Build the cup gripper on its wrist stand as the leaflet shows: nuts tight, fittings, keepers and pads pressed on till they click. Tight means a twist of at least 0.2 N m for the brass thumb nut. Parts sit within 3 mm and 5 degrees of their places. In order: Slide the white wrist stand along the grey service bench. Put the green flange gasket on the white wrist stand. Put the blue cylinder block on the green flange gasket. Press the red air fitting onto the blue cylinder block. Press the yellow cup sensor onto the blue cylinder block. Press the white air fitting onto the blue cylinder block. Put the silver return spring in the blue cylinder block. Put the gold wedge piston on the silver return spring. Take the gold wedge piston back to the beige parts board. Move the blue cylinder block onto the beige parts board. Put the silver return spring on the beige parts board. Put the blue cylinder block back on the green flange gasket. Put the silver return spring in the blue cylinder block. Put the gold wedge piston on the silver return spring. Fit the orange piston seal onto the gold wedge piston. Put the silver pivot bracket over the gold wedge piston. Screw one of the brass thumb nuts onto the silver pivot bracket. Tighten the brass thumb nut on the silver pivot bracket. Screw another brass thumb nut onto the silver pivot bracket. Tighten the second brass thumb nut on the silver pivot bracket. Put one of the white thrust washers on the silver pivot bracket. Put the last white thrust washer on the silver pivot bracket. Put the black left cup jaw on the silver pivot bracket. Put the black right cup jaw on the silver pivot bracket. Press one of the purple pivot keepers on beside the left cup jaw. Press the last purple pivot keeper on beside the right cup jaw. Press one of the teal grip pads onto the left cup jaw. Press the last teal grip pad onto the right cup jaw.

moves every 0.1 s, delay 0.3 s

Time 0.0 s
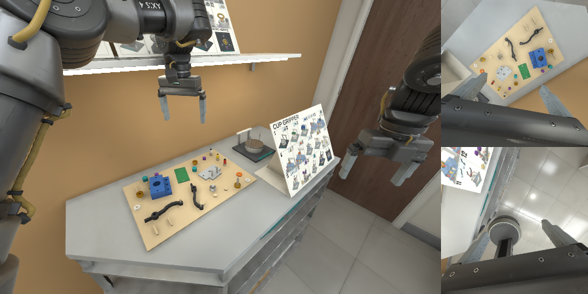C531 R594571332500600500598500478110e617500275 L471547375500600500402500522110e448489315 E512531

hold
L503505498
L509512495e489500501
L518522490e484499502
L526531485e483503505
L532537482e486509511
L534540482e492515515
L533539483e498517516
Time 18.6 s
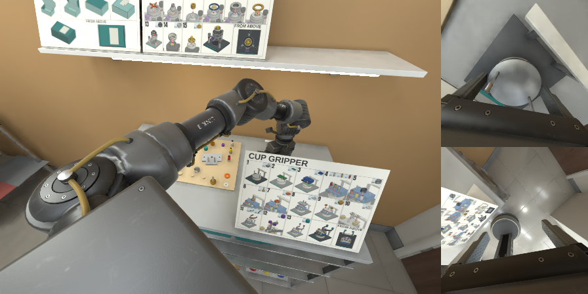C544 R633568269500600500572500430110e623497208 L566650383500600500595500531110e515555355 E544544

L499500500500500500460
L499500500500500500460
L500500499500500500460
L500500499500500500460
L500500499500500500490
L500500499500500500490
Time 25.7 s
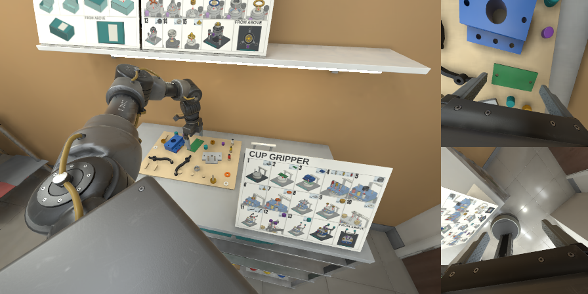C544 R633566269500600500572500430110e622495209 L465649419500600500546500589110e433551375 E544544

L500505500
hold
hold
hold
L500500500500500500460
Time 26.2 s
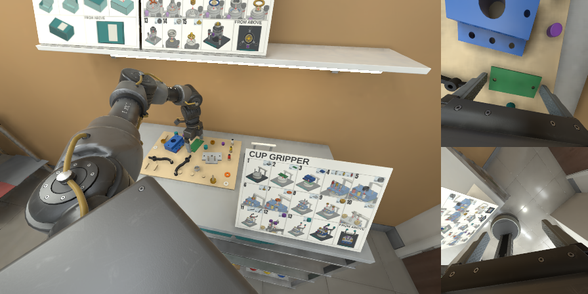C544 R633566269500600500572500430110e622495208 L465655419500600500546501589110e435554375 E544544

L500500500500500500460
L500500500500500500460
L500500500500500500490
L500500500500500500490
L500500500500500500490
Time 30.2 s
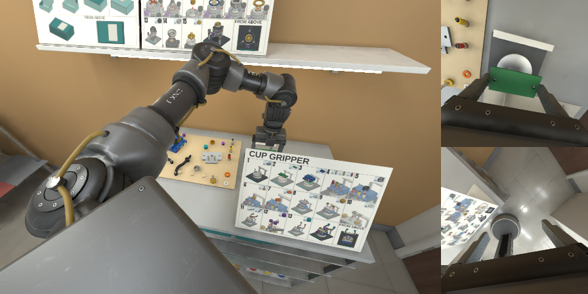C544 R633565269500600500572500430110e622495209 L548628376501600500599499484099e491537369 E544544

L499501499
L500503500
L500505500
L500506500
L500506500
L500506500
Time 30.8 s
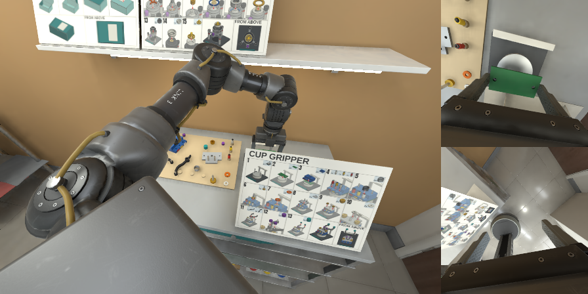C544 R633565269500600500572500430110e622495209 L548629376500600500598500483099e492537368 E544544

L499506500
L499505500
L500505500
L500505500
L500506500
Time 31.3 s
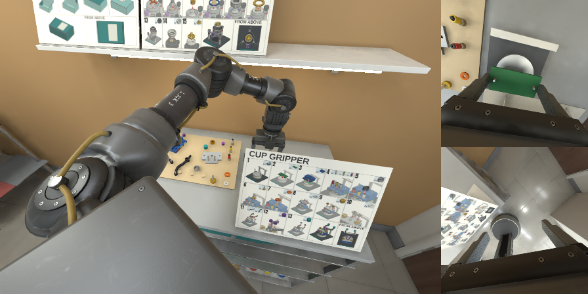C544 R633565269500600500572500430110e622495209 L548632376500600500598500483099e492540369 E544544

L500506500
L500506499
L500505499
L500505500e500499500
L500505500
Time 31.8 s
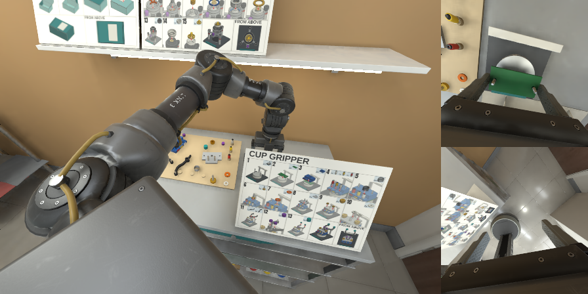C544 R633565269500600500572500430110e622495209 L548635376500600500598500483099e492541369 E544544

L500505500
L500506500
L500505500
L500505500
L500505500
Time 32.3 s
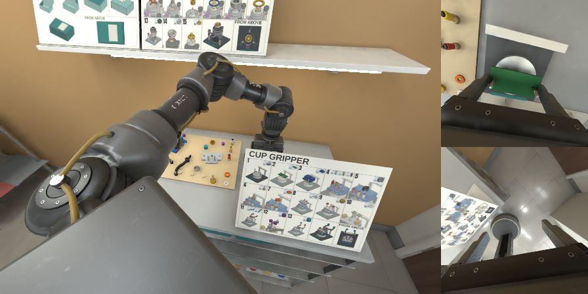C544 R633566269500600500572500430110e622495209 L548639376500600500598500483099e493543369 E544544

L499506500
L499506499
L500506500
L500505500
L500505500
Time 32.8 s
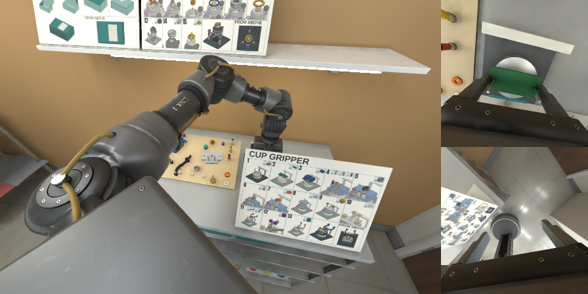C544 R633566269500600500572500430110e622495209 L548641376500600500598500483099e494544369 E544544

L500504500
L500504500
hold
hold
L500501499500500500514
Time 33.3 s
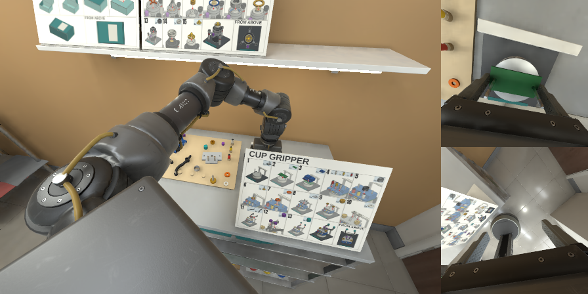C544 R633566269500600500572500430110e622495209 L548644376500600500598500483099e494546368 E544544

L500501499500500500510
hold
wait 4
L500500500
hold
hold
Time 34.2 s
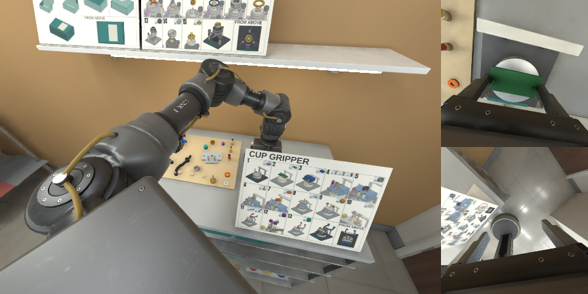C544 R633566269500600500572500430110e622495209 L548644376500600500598500483109e494547369 E544544

hold
L500490500
L500479500
L500470500
L499468500
L498473499501499500500
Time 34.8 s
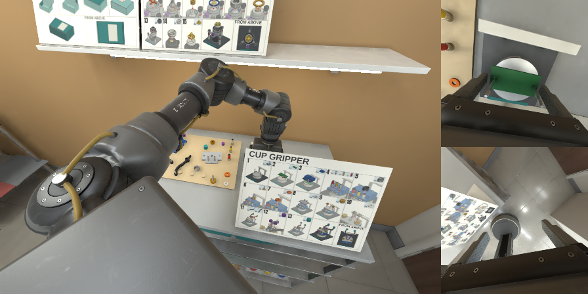C544 R633566269500600500572500430110e622495208 L548642376500600500598500483109e494546368 E544544

L494481498502498500500
L482487498507494498500
L468490499510490497500
L455492502509487497500e454491512
L447494506505485497500e449494511
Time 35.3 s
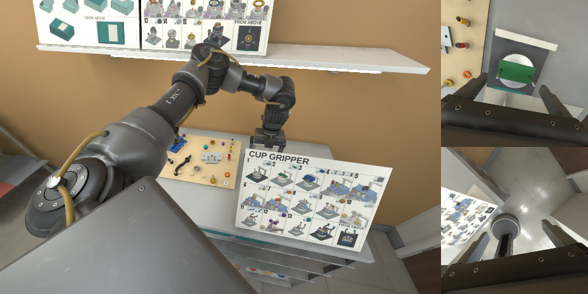C544 R633566269500600500572500430110e622495209 L546629376500600503599500485109e490538369 E544544

L443498510501483498500e446498509
L443503514499483498500
L445507517498483499500
L446509519497483499500
L447510520497483499500
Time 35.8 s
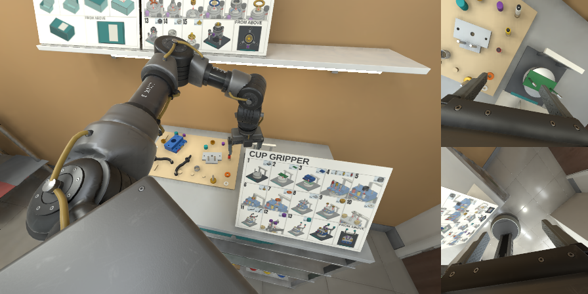C544 R633565269500600500572500430110e623495209 L522626379503599514599495510109e468534375 E544544

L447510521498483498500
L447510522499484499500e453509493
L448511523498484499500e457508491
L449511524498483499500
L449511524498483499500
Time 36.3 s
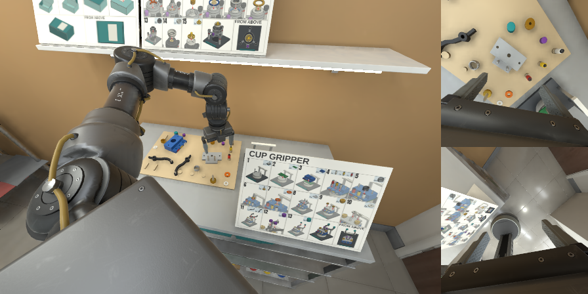C544 R633565269500600500572500430110e622495209 L495631389503599510592493539109e440540375 E544544

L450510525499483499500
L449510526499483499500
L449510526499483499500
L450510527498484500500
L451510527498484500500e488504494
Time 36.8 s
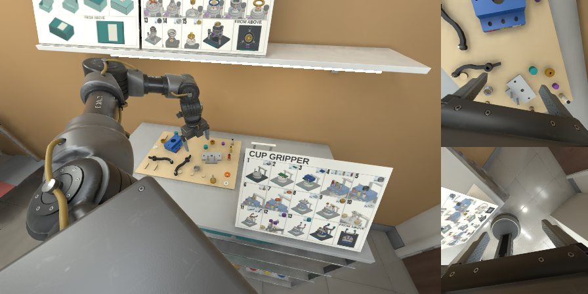C544 R633565269500600500572500430110e622495209 L469636402502600508576493565109e419545370 E544544

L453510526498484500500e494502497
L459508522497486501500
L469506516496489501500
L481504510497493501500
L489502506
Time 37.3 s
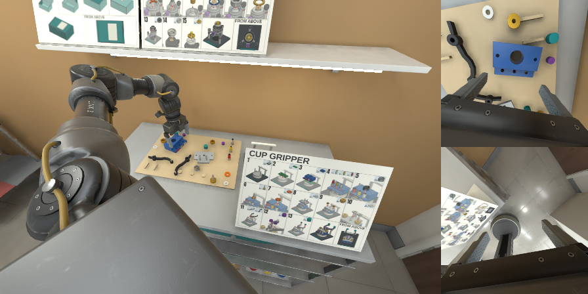C544 R633565269500600500572500430110e622495209 L444641415501600504555496584109e411548366 E544544

L496500503500499500500
hold
hold
hold
hold
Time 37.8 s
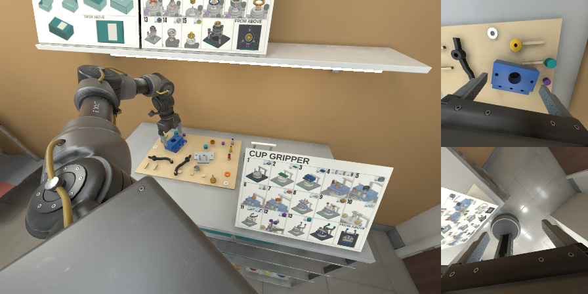C544 R633565269500600500572500430110e622495209 L436643420501600500547500588109e414549368 E544544

Re503496500 L501507499
L501515499e505504502
L500519499e505508503
L499519500e504510502
L500513501500500500500e504507502
L500509500
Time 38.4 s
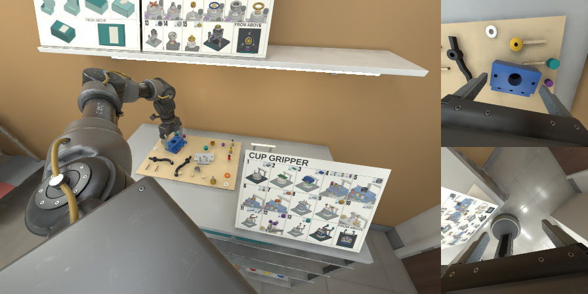C544 R633568269500600500572500430110e623496209 L437650419500600500547500588109e415553369 E544544

hold
hold
hold
L500500500500500500460
L500500500500500500460
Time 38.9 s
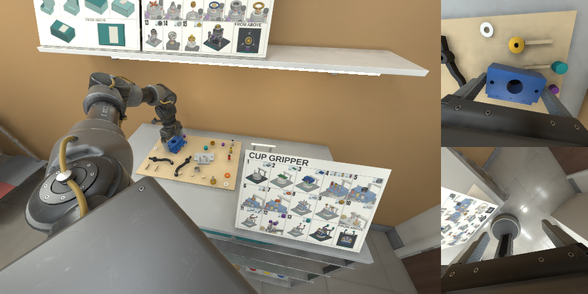C544 R633567269500600500572500430110e623496208 L437654419500600500547500588109e416555369 E544544

L500500500500500500460
L500500499500500500460
L500500500500500500490
L500500500500500500490
L500500500500500500490
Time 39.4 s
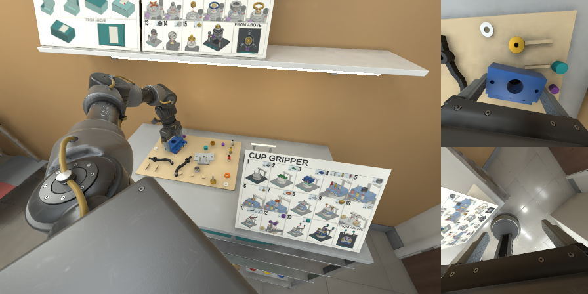C544 R633567269500600500572500430110e623496209 L437654419500600500547500588099e416555369 E544544

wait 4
L503491498
L508483496501502500500
L520478490502507500500
L531479482504511500500
L542481477504514500500
L547484474504515499500
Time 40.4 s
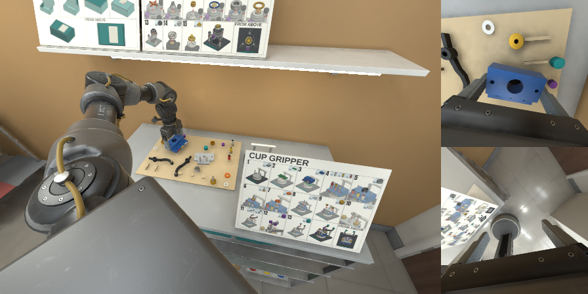C544 R633567269500600500572500430110e623496208 L439650418500600501549499587099e415554368 E544544

Re500501500 L549487474503516499500e509492504
L550488473502517500500
L550489473501517501500
L551489473501517501500
L552489474501517501500
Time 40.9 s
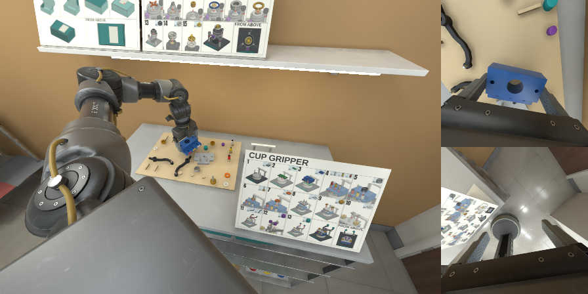C544 R633567269500600500572500430110e623496208 L463642405502600508572493569099e416549368 E544544

L551489474502517501500e536490511
L551488475502516501500e539488510
L551486476502516501500e543487509
L552483477501516501500
L551482478501517501500
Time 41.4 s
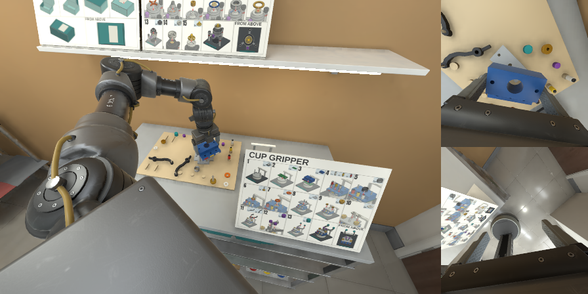C544 R633566269500600500572500430110e623496208 L489636392502599510589494545099e433544374 E544544

L550479480502516502500
L550478481502515502500
L553484483499516501500e552483496
L554493486497517501500e555482492
L555501489496517502500e557491490
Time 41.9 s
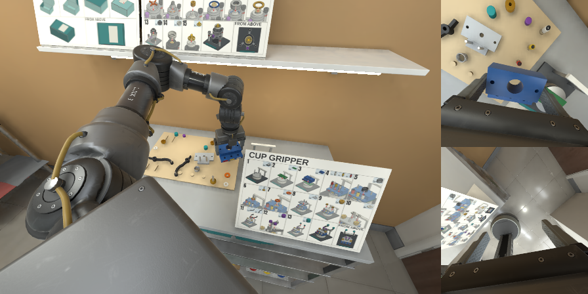C544 R633567269500600500572500430110e623496208 L515628381502599513598495518099e457538376 E544544

L552506491496515502500e553501489
L543506493496513502500
L531502496497510501500
L520495498497507500500
L513490500496504500500
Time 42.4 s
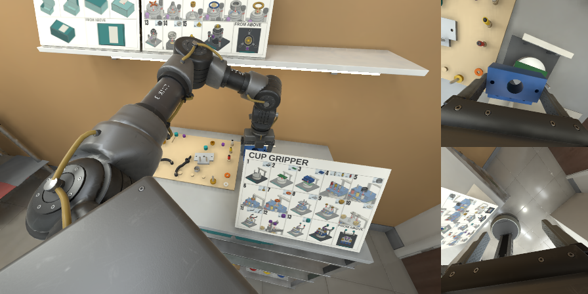C544 R633567269500600500572500430110e623496208 L540629375501600505600500491099e484535371 E544544

L508492501
L504498501499501501500
hold
hold
hold
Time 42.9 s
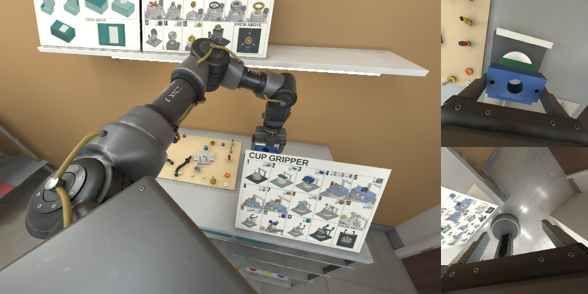C544 R633567269500600500572500430110e623496208 L548627375500600500599500484099e491535368 E544544

hold
hold
hold
hold
L500499500499500499500
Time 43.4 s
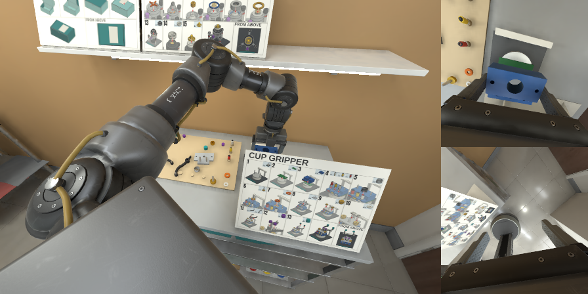C544 R633567269500600500572500430110e623496208 L548627375500600500599500483099e492535368 E544544

L500500500
L499502499
L500504499
L500504499
L500504499
L500504499
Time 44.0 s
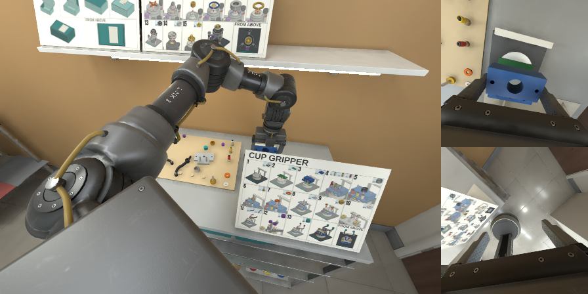C544 R633567269500600500572500430110e623496208 L548628375500600499599499483099e491536368 E544544

L500504500
L500504500
L499504500
L499504499
L500504499
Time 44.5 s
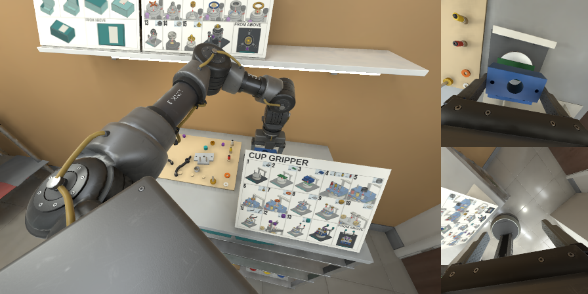C544 R633567269500600500572500430110e623496208 L548631375501600499599499483099e491538369 E544544

L500504499
L500504500
L500504500
L500504500
L499504499
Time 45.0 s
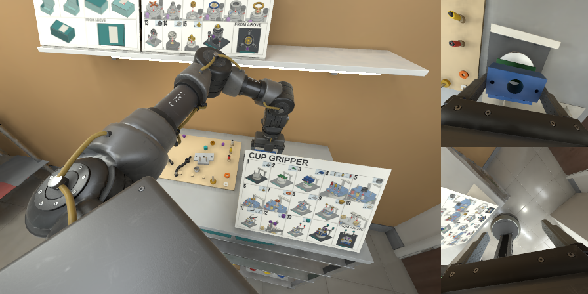C544 R633567269500600500572500430110e623496208 L548634375500600499599499483099e492540369 E544544

L499504499
L500505499
L500505500
L500504500
L500503500
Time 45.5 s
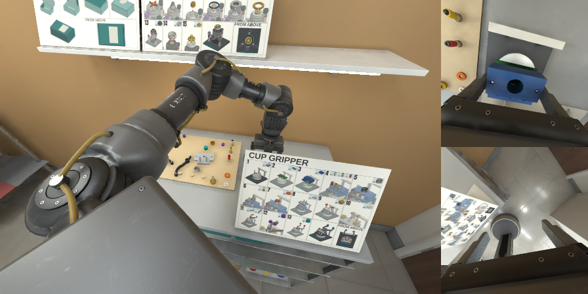C544 R633567269500600500572500430110e623496208 L548637375501600499599499483099e492542369 E544544

L500504499
L499504499
L499504499
L500503500
L500502500
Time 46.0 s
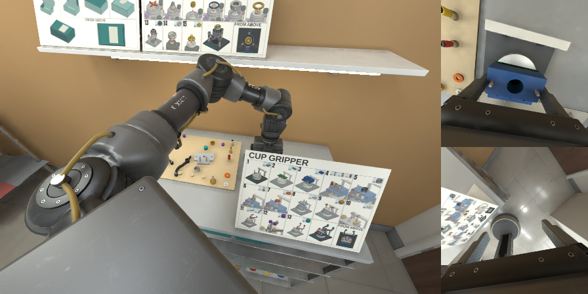C544 R633567269500600500572500430110e623496208 L548641375500600499599499483099e493544369 E544544

L500501499
hold
L500501499500500500514
L500501499500500500509
hold
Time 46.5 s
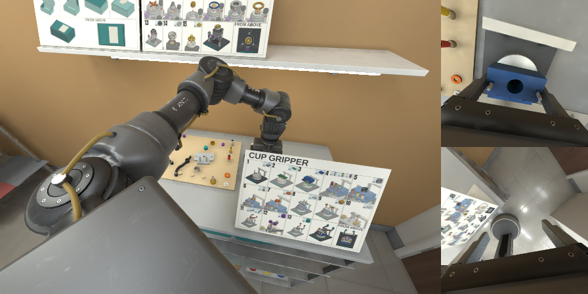C544 R633567269500600500572500430110e623496208 L548642375500600500599500483099e493545369 E544544

hold
hold
hold
hold
hold
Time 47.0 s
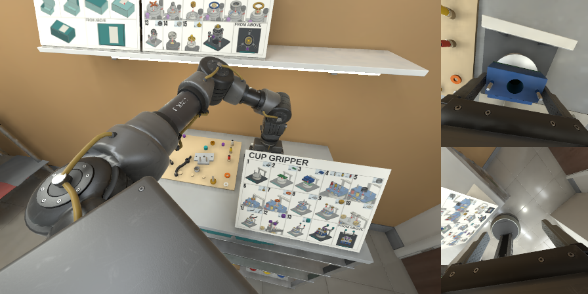C544 R633567269500600500572500430110e623496209 L548643375500600500599500483108e493545369 E544544

L500489500
L500478500
L500470500
L499469500e497477498
L498475499
L497485498501500500500
L491496496503500499500
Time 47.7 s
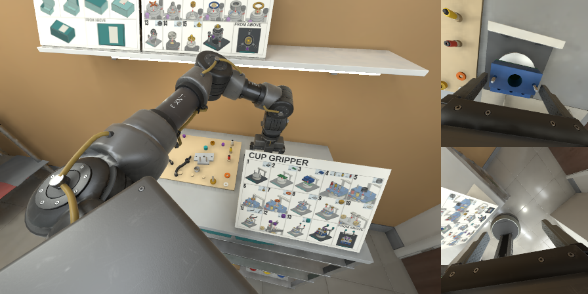C544 R633567269500600500572500430110e623496208 L548634375500600500599500483108e492538369 E544544

L484502496505501499500
L470500499507501499500
L459494505508501499500
L452494514504501499500
L451498522499501500500
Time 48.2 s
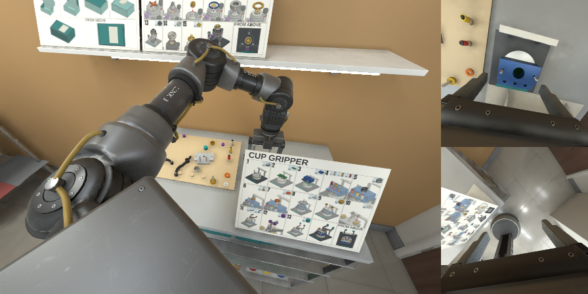C544 R633567269500600500572500430110e623496209 L544629374501600504598499483108e487535370 E544544

L458507525497501501500
L467516524497501501460e474507504
L474524521496501501460e481513504
L478525519496500501460e488514503
L482518515496500501460e491511502
